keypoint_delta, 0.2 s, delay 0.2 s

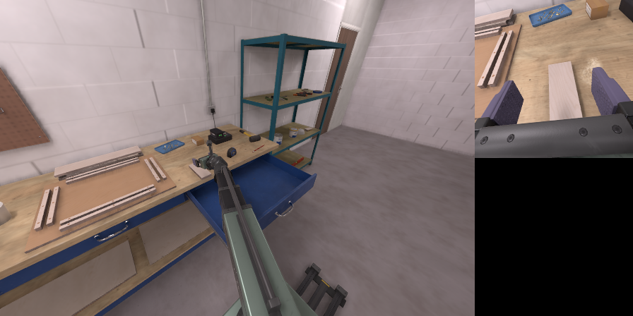R -202 483 784, -62 27 74, 77 0 64, 94. Base. Camera 1519, 0 52 85, 100 0 0

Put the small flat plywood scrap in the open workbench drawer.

R500547500500497500500497500
